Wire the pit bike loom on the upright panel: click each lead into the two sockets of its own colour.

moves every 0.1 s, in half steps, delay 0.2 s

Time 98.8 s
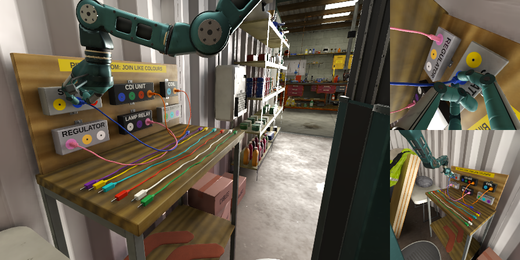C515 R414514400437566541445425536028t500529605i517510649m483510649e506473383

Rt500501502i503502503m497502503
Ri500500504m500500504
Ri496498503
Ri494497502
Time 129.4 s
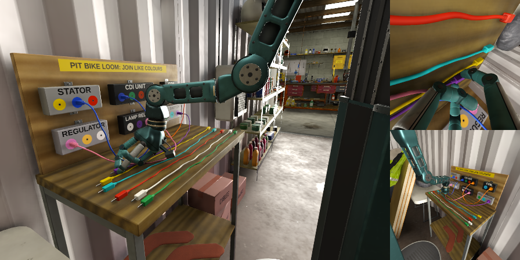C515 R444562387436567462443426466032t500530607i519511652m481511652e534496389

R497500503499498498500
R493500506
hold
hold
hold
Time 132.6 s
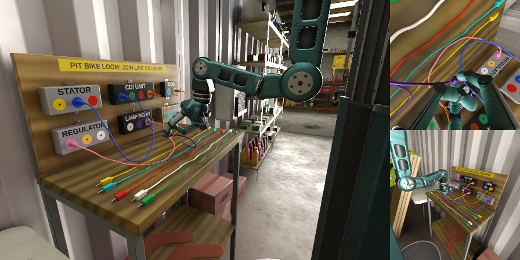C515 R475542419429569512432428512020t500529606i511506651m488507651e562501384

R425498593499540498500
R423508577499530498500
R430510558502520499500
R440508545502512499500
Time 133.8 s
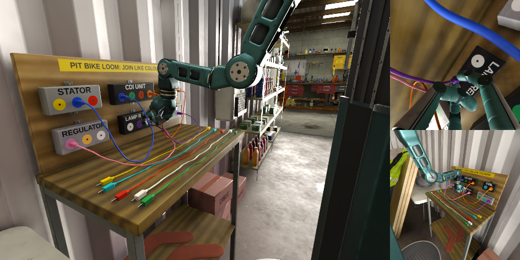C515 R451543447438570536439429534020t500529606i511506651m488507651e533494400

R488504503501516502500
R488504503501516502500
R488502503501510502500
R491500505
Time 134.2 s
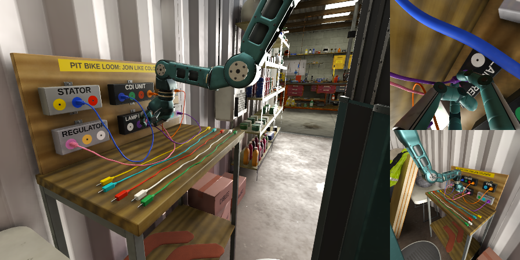C515 R449544448441569542444428540020t500529606i511506651m488507651e531494400

R491500505
R492500507
R486500508
R482500509
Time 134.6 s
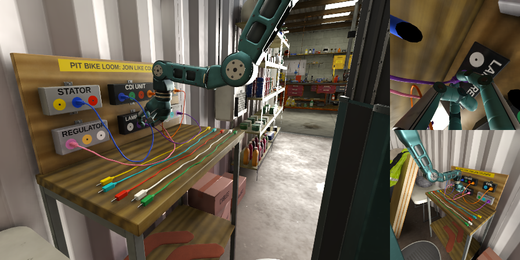C515 R447544449442569543445427541020t500529606i511506651m488507651e529493401

R478498511
R478500511
R475500514
R473500514
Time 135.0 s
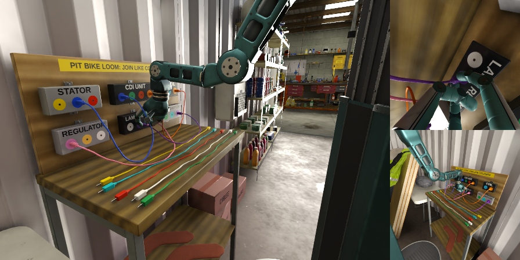C515 R445544451442569543445428541020t500529606i511506651m488507651e526491402

R477500513t500500498
R481500512t500500499
R488500508
R495500504
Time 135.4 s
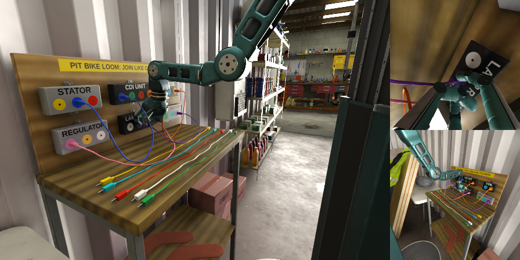C515 R444544451442569543444428541020t500529604i510506650m488507651e525489403

R495500504t500500501
R495500504t500501502
hold
hold
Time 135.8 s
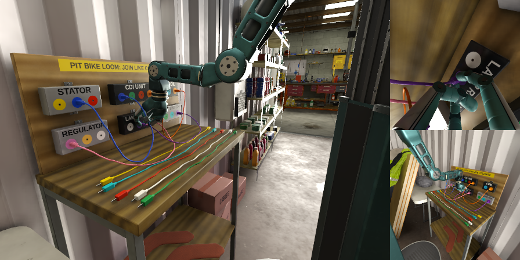C515 R444544451442569543445427541020t500529606i510506650m488507651e526490403

Ri509505499m495503500
Rt500499499m492505500
Rt500499498i509505499m491505499
Ri508504500m493504500
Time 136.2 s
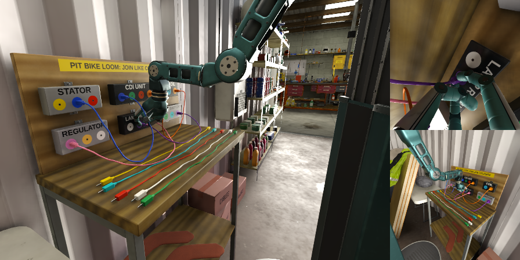C515 R443544452441568543445427541026t500530607i515508649m485509651e526490403

Ri504502503m500500501
Ri501500504m504498501
Rt500500501i494497503m505497501
Rt500501502i492496502
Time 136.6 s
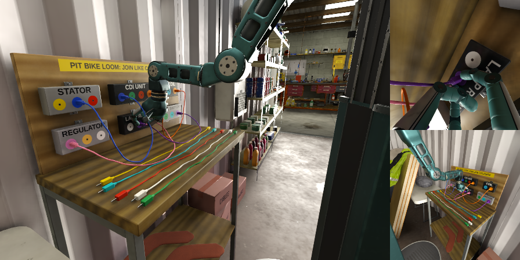C515 R443544452442569543445427541031t500529605i518510649m481511651e525490403

hold
Ri499499500
Ri504502499
Ri509505499
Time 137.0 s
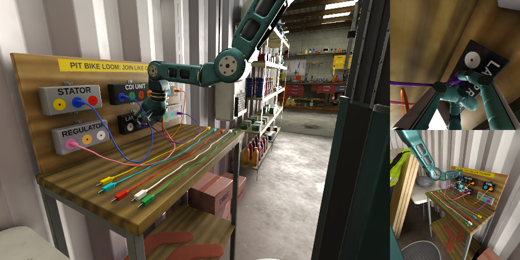C515 R443544452441569543445427541025t500530607i512507652m484509652e525490403

Ri509505498
Ri506503499
Ri504502501
Ri502501503
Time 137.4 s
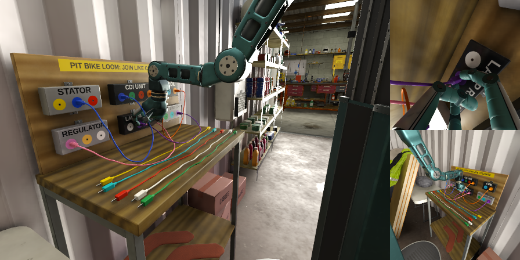C515 R443544452442569543445427541029t500530607i518510649m484509652e525490403

Ri498499503
Ri494497502
R506494498i493496502
R521484492
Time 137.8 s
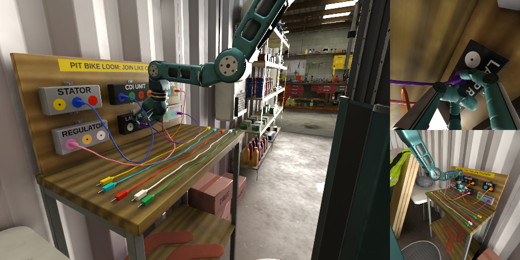C515 R443544451441568543445427541028t500530607i516509651m484509652e526490403

R543478477500498500500i500500501
R566478462500494500500i503502499
R585482448500486500500
R596490436500478500500
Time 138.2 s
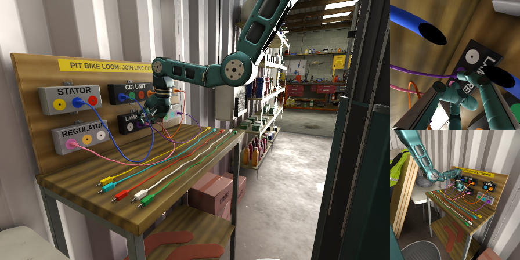C515 R451540447441569542444427540025t500530607i513508652m484509652e533495399

R592498423501468502500i501501501m500500501
R578504412501458502500
R558510408500450500500
R539512407500448500500
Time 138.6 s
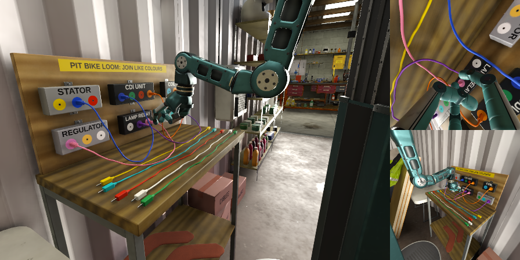C515 R469539431432568528437427527028t500530607i516509652m484509652e553501388

R522514406500448500500
R511516403500448500500
R501518404500448500500
R493520404500448500500
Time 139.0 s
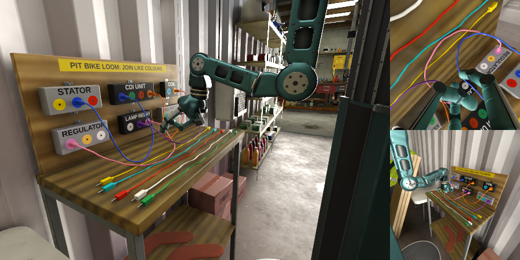C515 R474541410427568502432427502028t500530607i516509653m484509653e564501383

R482520405499448502500
R474520405498448501500
R463524409498448501500
R447526413500448500500
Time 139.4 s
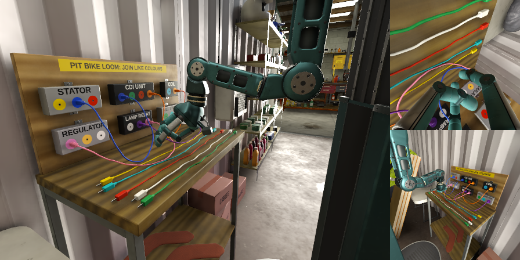C515 R471546389431567475437426477028t500530607i516509653m484509653e563501383

R432528431500450500500
R419528453498454501500
R421524480498460501500
R428518504500468500500
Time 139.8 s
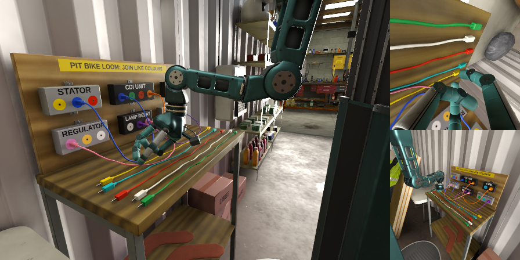C515 R458551374444567452449426456028t500530607i516509653m484509653e546500385

R445512518500476500500
R461506522500484500500
R477502515501492502500
hold
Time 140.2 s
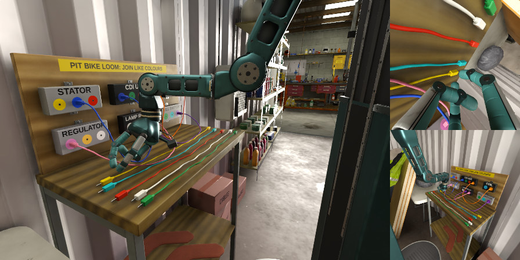C515 R446554376454567441458425448028t500530607i516509653m484509653e529494389

R500502500500500500500
R500500500
hold
hold
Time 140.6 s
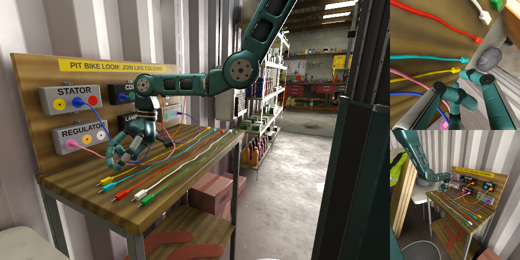C515 R444554377454566441459425447028t500530607i516509653m484509653e528494390

R494506495
R488514487502500499500
R485520484
R487524485
R491522490
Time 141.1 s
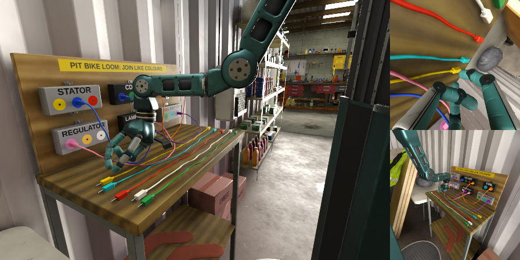C515 R443556375454567441459426447028t500530607i516509653m484509653e525492389

R494518493
R497514497
R499510498
R500506500500498500500
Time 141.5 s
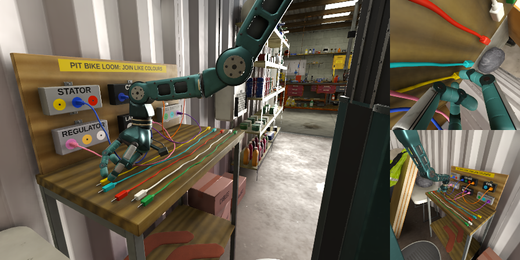C515 R441561373454567441459426447028t500530607i516509653m484509653e523491389

hold
Ri499500500
hold
Ri500500499m509495500
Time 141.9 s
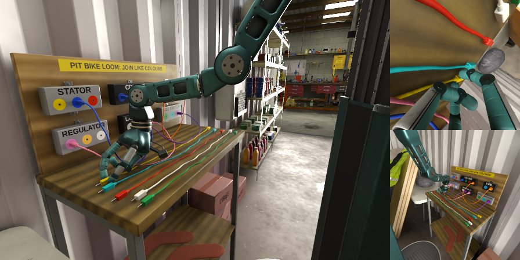C515 R441562373455567441460426447028t500530607i516509653m484509653e522491389

Ri491495500m516491492
Ri483490492m519489489
hold
Ri484491490m512493492
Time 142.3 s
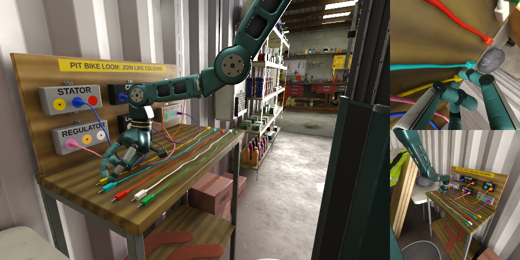C515 R441561374455567441460426447021t500530607i514508654m490506651e522491389

hold
Rm512493493
Ri485492491
Rt500499499m511493493
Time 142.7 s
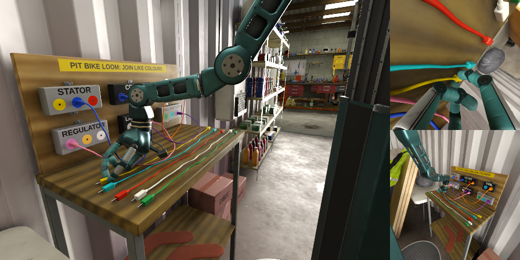C515 R441561373455567441460426447021t500530607i513508653m490506651e522491389

Rt500499498
hold
hold
hold
R502482499499502498500
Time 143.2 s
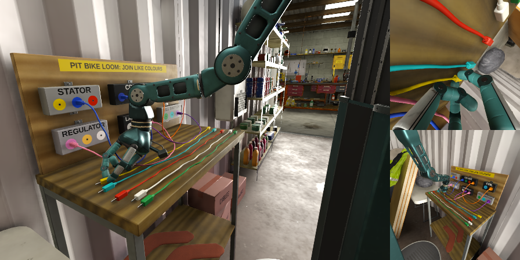C515 R441561373455567441460426447020t500529605i513507653m490506651e522491389

R501464498499506498500
R500462494500520500500
R505472488500534500500
R505476482500544500500
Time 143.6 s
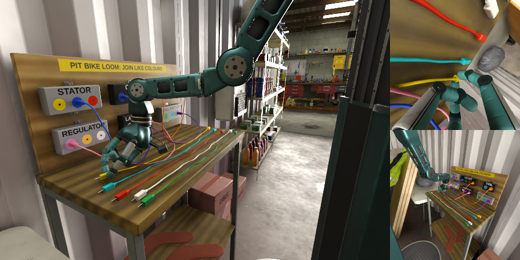C515 R441556373452567444456426449020t500529605i513507653m490506651e525493388

R501474481500550500500
R494468479500552500500
R486462479500552500500
R479460485500552500500
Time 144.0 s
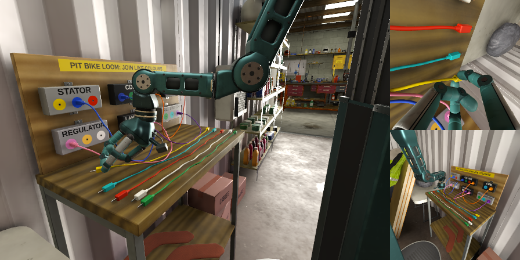C515 R440550370436567464441426467020t500529605i513507653m490506651e533496384

R477464494500552500500
R477468500500552500500
R476470505500552500500
R472474510500552500500
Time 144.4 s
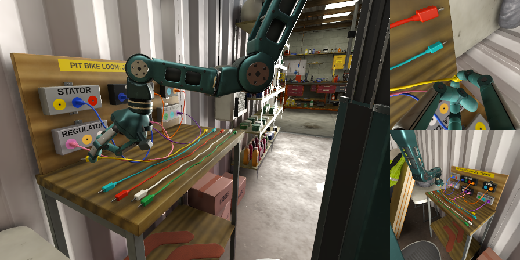C515 R436543369427568490433426491020t500529605i513507653m490506651e532495380

R468478520500552500500
R462484540500552500500
R462494563500550500500
R479512583500544500500
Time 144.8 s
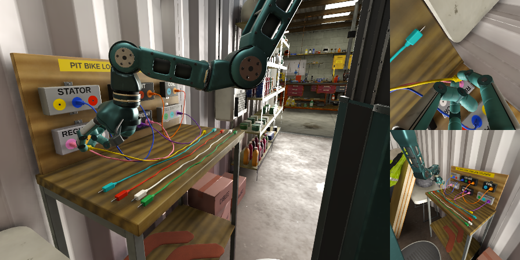C515 R429538374428567518434426515020t500529605i513507653m490506651e524492377

R497524590498534501500
R499526582500522500500
R488520564500512500500
R476510538500506500500
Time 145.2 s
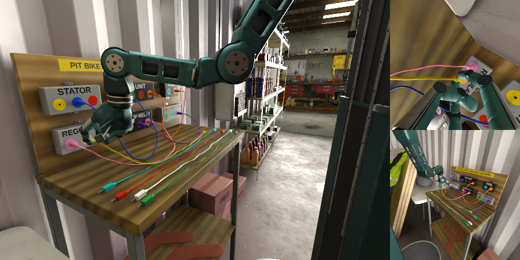C515 R427542392435568535440426532020t500529605i513507653m490506651e520490381

R473506522
R481502508
hold
hold
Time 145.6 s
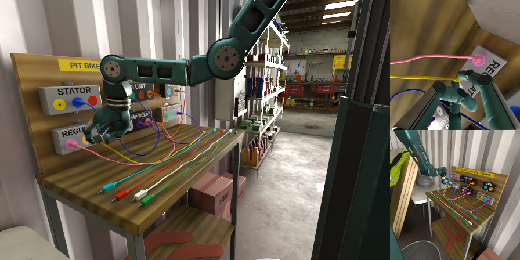C515 R423544398436568537441426533020t500529605i513507653m490506651e515487383

hold
hold
R500500500
R499500502501496502500
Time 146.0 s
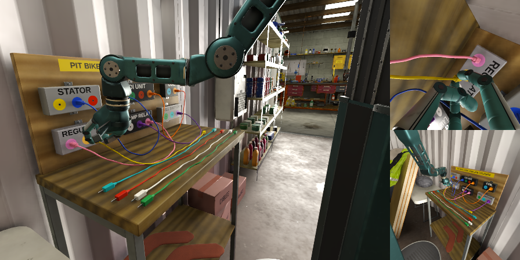C515 R423543398436568537441426533020t500529605i513507653m490506651e515487383

R497500503501490502500
R495500506501486502500
R493500506501484502500
R493500506501488502500
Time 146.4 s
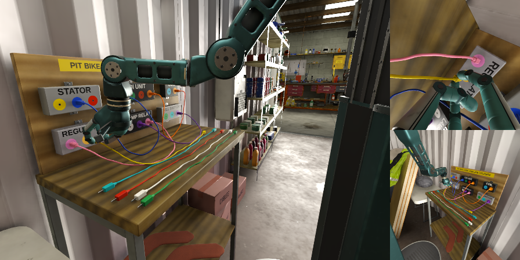C515 R422543398433567533440426530020t500529605i513507653m490506651e516487384

R493500504
R491500505
R489500505
R488500508
